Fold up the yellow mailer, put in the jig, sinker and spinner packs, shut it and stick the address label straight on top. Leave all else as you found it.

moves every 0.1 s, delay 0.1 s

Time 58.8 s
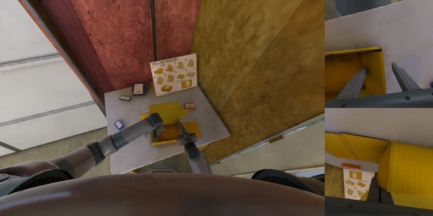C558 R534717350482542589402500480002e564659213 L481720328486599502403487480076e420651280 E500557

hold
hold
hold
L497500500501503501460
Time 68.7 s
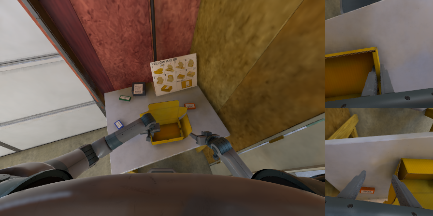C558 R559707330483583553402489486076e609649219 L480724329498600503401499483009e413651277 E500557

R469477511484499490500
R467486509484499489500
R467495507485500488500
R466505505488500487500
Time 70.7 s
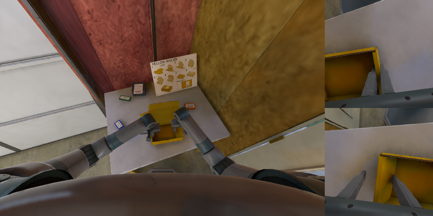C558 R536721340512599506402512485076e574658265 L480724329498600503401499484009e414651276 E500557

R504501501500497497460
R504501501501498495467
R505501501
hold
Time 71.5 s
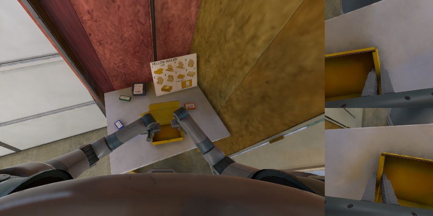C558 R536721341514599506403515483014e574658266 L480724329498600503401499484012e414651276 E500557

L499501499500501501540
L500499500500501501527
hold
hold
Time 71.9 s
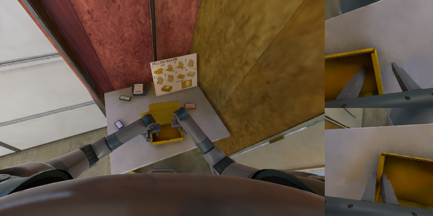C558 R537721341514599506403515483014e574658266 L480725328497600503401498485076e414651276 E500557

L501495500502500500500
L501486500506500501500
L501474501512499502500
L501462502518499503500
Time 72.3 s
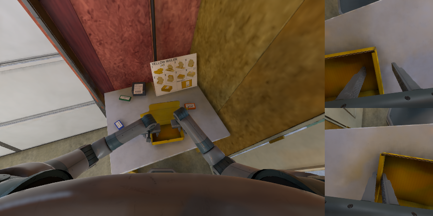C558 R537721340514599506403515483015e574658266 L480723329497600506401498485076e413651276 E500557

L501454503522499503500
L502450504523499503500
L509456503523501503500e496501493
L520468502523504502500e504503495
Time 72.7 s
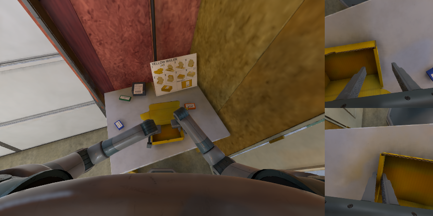C558 R537721341514599506403515483015e574658266 L481708330493595530401498483076e410651272 E500557

L533482501523508501500e511505494
L543492500522510500500e516508492
L547497499522512499500e519508492
L549498498521512499500e520508492
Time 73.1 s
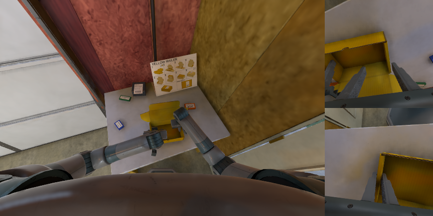C558 R537722341514599506403515483015e574658266 L491702331495584553400500491076e413653270 E500557

L549499497521513499500e520507493
L550499497521513498500e521507494
L551499497521513499500e522506495
L553499498520512498500e526506497
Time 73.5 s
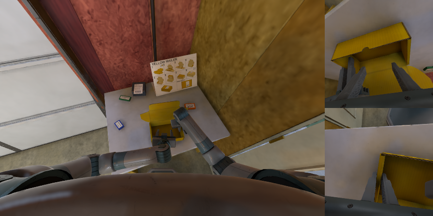C558 R537721341514599506403515483015e574658266 L507702331505569572400501506076e419655268 E500557

L551500500517510499500e529505500
L546503504511507499500e532504503
L535506506e528502504
L520510504e518501503
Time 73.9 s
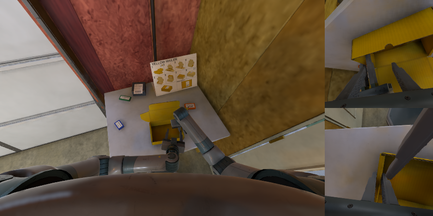C558 R536721341514599506403515483015e574658266 L523703331513555582401500516076e429657267 E500557

R502503499501500498500 L508515502
R501506499500500499500 L501519500
R501508499500500500500 L499521501
R501511499500500501500 L498521502
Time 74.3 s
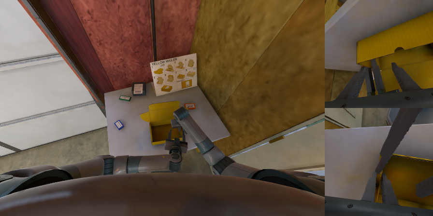C558 R536721341513599506403514483014e574658266 L527708332514555582401500517076e434658268 E500557

R501512499500500501500 L498520503
L498519501
R501510499500500502500
R500509498499500507500
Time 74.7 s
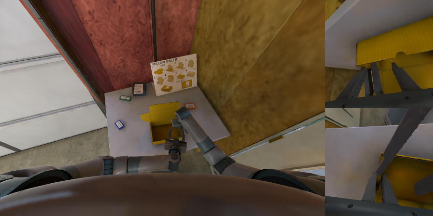C557 R537722342511599506402511483014e575658268 L527709335516552584401504517075e434658268 E500557

R499509498498500510500
R500508498
hold
hold
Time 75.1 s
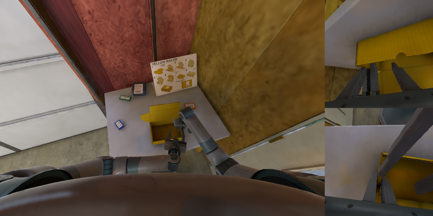C558 R537724341501600504402501482011e577658266 L527709334517551584402505517075e434658267 E500557

hold
R500502499500500499540 L497506499
R500502499500500499540 L497495499e502498507
R500501500500500500540 L494484498e498497508
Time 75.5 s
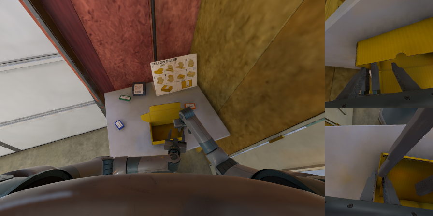C558 R536724341501600503402502482035e577658265 L527709334517552584402505517076e433658267 E500557

R500496499500500500520 L487476498497498505500e492496507
R500484498 L470476496494495502500e479496501
R500470498 L450485493491491499500e467496494
R501453499 L436495492489488498500e457495490
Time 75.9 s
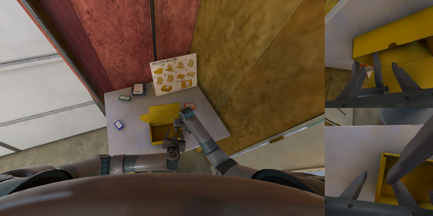C558 R536722340501600503402502482070e577658264 L521703332512557581401502514076e430657268 E500557

R505443501501500500500 L430499493489487497500e453494488
R523452503 L430501493489487497500e453492488
R545468506502501500500 L430501492489487497500e452490488
R562484510503502500500 L431501492489487497500e453487489
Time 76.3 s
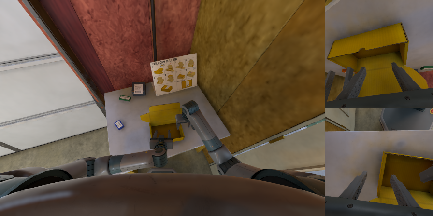C558 R540706341501600505402502482070e580657266 L499702330504567574400506499076e416655264 E500557

R568493514503502501500 L431501492489487498500e453485490
R562496527504502501500 L431501491488487498500e453483490
R553498540504502501500 L430501491488487497500e453480490
R535498556505502501500 L430500492488486497500e453478491
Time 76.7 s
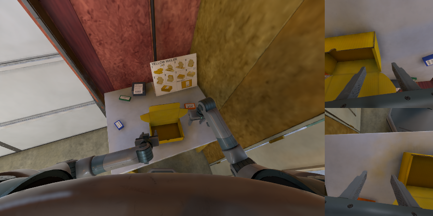C558 R560703347500600508401501485070e593654265 L476703327496577564402508484076e399651260 E500557

R520499565505502501500 L430501494488486497500e454475492
R505499571505503501500 L431501498488486497500e456473496
R497499572505503501500 L432501504487486497500e458471500
R490499572505503501500 L435500514487486497500e464472508
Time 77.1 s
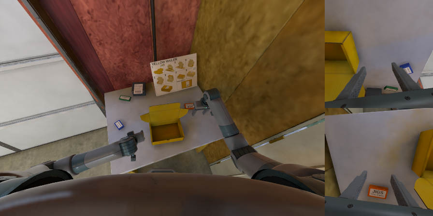C558 R567704368499599513401500488070e594650277 L453703325490585552406509467076e384643257 E500557

R486501570506502500500 L439500523486485497500e471473515
R483512564506502500500 L445500532486485497500e479476523
R484524554505502500500 L450499539487485496500
R488534536 L454500544487485496500
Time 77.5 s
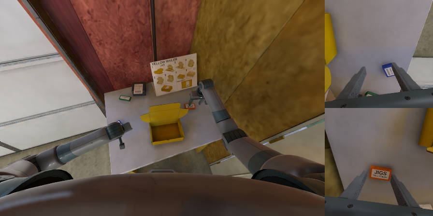C558 R563705391498598518400500490070e586643295 L433704333486592536413506451076e373634260 E500557

R493536518503501500500 L457502545487486496500
R497527505 L462512541488487497500
R499515500502500500500 L468524534490489498500
L479533522494493499500
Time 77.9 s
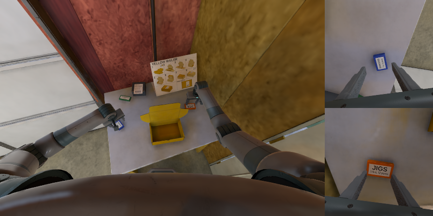C558 R561716398499598520400500491070e579640301 L419706347486597520422502437076e372629269 E500557

L489535512497496499500
L496525504
L499513500
hold
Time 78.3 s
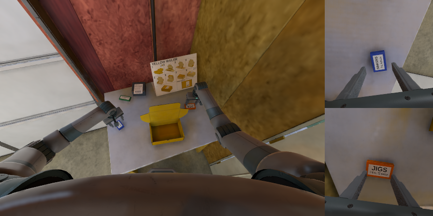C558 R561717398498598521400500491070e579641300 L415717351487598515425500433076e376631273 E500557

hold
hold
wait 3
L501498498
hold
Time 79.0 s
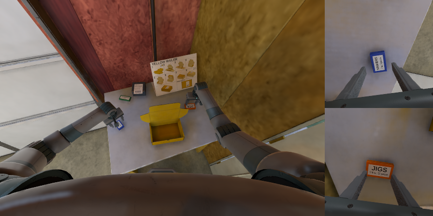C558 R561717398498598521400500491070e579641301 L415717351486598515425500434076e376631273 E500557

hold
hold
R501499499500500500536 L500499499500500500489
hold
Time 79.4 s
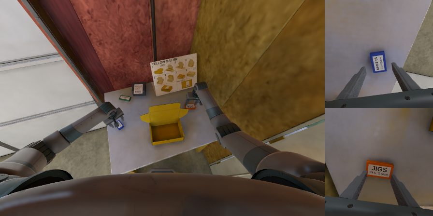C558 R561717398498598521400500491071e579641301 L415717351486598515425500434075e376631273 E500557

hold
L501499499
R501501499 L501501499
R500509498 L501509499
R500519498 L500519499
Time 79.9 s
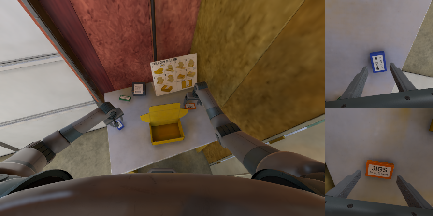C558 R561717398498598521400500491106e579641301 L415717351487598515425500433065e376631273 E500557

R500527498 L500527498e510507502
R500528498 L500528498
R501520499 L500520498
R501510499
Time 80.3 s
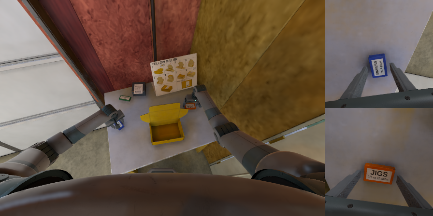C558 R560725398498598520400500491106e577641301 L414725351486598515425500434065e379633273 E500557

L500502499
hold
hold
R500499499500500500497 L501499500501500501497
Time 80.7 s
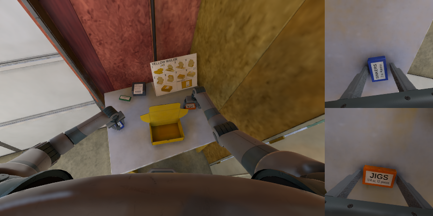C558 R561727398498598521400500491106e576640302 L414728351487598515425500434065e380634273 E500557

hold
R500499499500500500497 L501499499500500500497
L500499499500500500500
R501499499500500500497 L500498499500500500497
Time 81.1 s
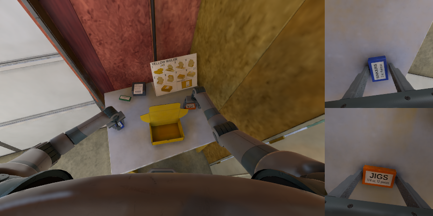C558 R561727398498598521400500491100e576640302 L415728351486598516425500434059e380634273 E500557

hold
R501499499500500500497 L500499499500500500497
hold
R500499499500500500497 L500499499500500500497
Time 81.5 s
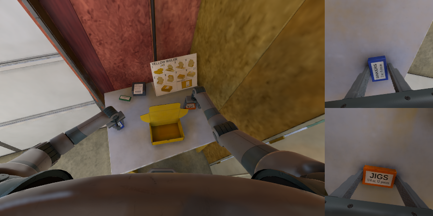C558 R561727398499598520400500491094e576640302 L414727351486598515425500434053e380634273 E500557

hold
R500499499500500500497 L501499499500500500497
L501499499
R501499498500500501497 L501499499500500500497
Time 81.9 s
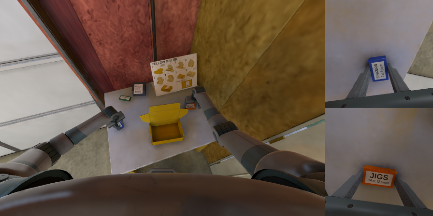C558 R561727398499598520400500491089e576640302 L414727351486598515425500434048e380634273 E500557

hold
R501493499 L501492499
R501482499 L501481499
R501466499 L501464499
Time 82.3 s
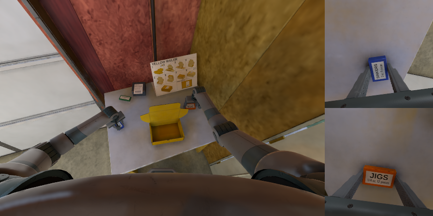C558 R561727397498598520400500491089e576640302 L415727351486598515425500434047e380634273 E500557

R501450498 L501448498
R503443491 L508442491500502500500
R507445479500499500500 L518446480500505500500e484486500
R512459463 L530460468500508500500e490493496
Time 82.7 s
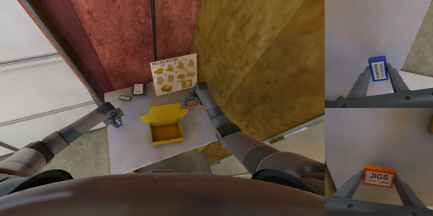C558 R561714397498598521400500491089e580641299 L415714350486598516425500434047e375630272 E500557

R515475449500498500500 L539476458500510500500e496501492
R515489439e531519451 L545489452500512500500e504509490
R513497434500498500500 L548496451500512500500e510513490
R510499433 L552498456500513500500
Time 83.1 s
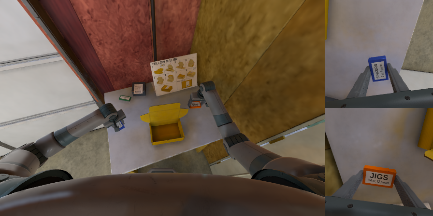C558 R565703383498598521401500490089e589646287 L426703339488598517419500442047e372629269 E500557

R507500433499498500500 L557499464500513500500
R500500434499498500500 L562498475500513500500
R491501435499497500500 L565498486500513500500
R477501442500497500500 L567498497500512500500e547522525
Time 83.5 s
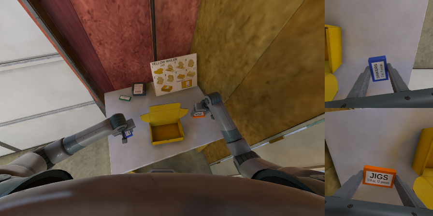C558 R567703362498598521401500488089e598651269 L444703327490598519411500455047e379636269 E500557

R462501454500497500500 L568498506500511500500e551519530
R453500469500497500500 L568498511500511500500e554516533
R454500483499497500500 L567498513499511500500e555513531
R465500492 L566498514500511500500e556510530
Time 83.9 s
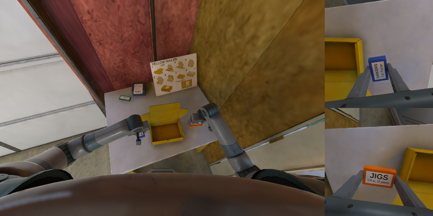C558 R557703346497598521401500485089e596655257 L466703328492598520406500467047e395642277 E500557

R479499496 L566498514500511499500e556507528
L559509512500509499500e549506521
L545527508500507499500e538507510
L527544504e526508499
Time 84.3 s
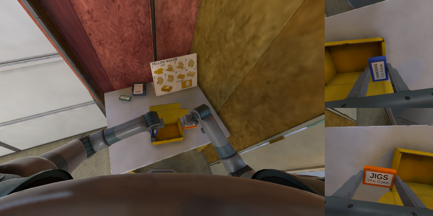C558 R549704344497598520401500483089e590656257 L487704333495598520402500478047e413646286 E500557

L512554501e516508492
L503551500
L499542499
L498528498
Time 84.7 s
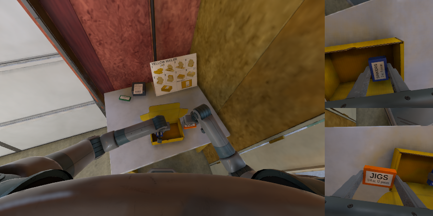C558 R548703344497598520402500483089e590657257 L494719334496598520402499482047e420648286 E500557

hold
L500504499
hold
hold
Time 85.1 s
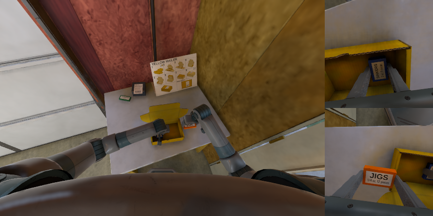C558 R548704344497598520402500483089e590657257 L494727334496598520402500482047e421649284 E500557

hold
hold
R499499500
hold
hold
R499499499
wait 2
L499500499501501500509
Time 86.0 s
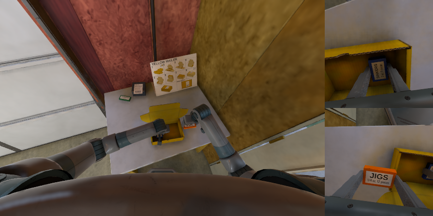C558 R548704344497598520402500483089e590657257 L494727334496598520402500482047e421649284 E500557

hold
hold
L500499499500500500500
L500492499
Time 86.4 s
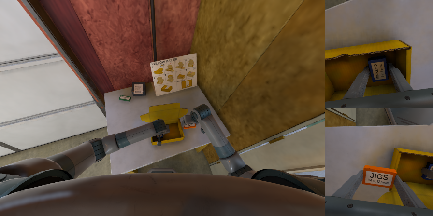C558 R548704344497598520402500483089e590657257 L494727334496598521402500483056e421649283 E500557

L500480499
L500462500
L499446499e493491514
L490443497e485489513
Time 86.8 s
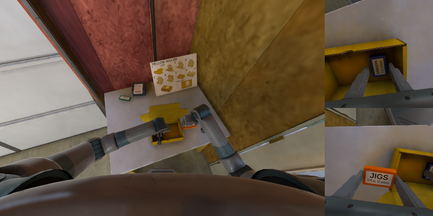C558 R548704344497598520402500483089e590657257 L494720334496598521402500482056e420649284 E500557

L474451494502502500500e470489506
R493499498 L456467489503503501500e453489494
R481498496 L441482487504504501500e440487484
R464497493 L433493484505504500500e432483476
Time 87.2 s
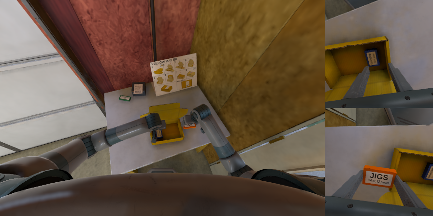C558 R547704344496598520401500483089e590657257 L486704332497597523401500485056e411645286 E500557

R449497491 L430498484505504500500e429479472
R438497489 L430499484505505500500
R434497489 L430499487505505500500
R440507490 L432498496506505500500
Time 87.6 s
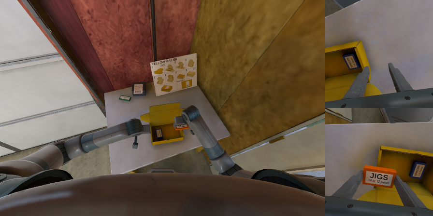C558 R532703341497598520401500483089e581659258 L464703327498596529401501490056e389639277 E500557

R454525492501499501500 L434498510507505500500
R471543494 L443498527507506500500e455463490
R486554497 L454498545507506500500e470468504
R496552498500500501500 L467498559507506500500e484476515
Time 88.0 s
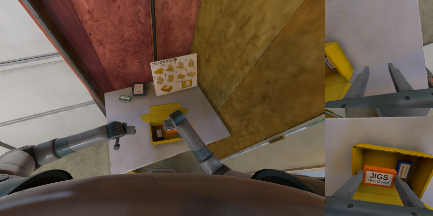C558 R517712339496598521402500482089e570660258 L443703331500593536400502496056e371628269 E500557

R501544499 L475498566506505500500e495483521
R502529499 L480497569506505500500e501488524
R502515499 L481497569506505500500e504490525
L482497568506505500500e507492526
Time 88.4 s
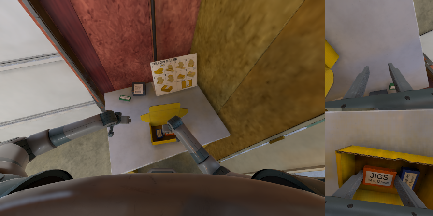C558 R516726338496598520402500482089e568661255 L434703352503591542400502502056e366621274 E500557

R501500499 L482497569507505500500e509492527
L482497569507505500500
L482497569507505500500
L482498569506505500500
